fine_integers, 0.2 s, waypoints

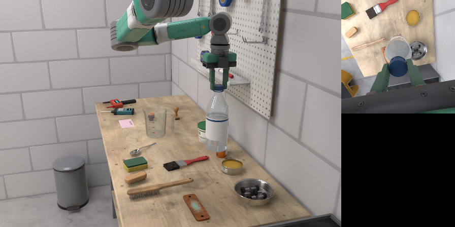R 182 -236 420, 0 0 -100, 0 -100 0, 36. Base. Camera -1009 240 783, 91 -23 -35, -24 -97 -1
18199,-23571,41971,-31407,-48,-32,3642,0,0,0

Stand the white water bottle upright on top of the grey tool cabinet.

18187,-23573,42156,-31403,-45,-34,2653,-6421,-94,2
